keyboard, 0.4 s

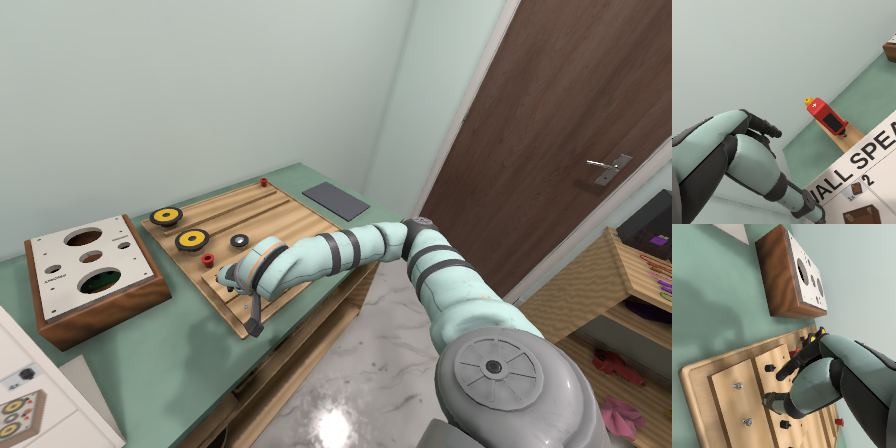R -124 442 302, 11 94 33, -95 1 31, 10, tips 13 23 105, 13 55 105, 5 36 63. L -579 213 -123, -11 99 8, 80 14 -58, 61, tips 13 11 103, 13 -89 104, 5 -37 63. Base. Head -43 29. Camera 528, 10 61 78, 99 -16 0

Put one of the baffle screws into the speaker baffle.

B 12 40 -5.3
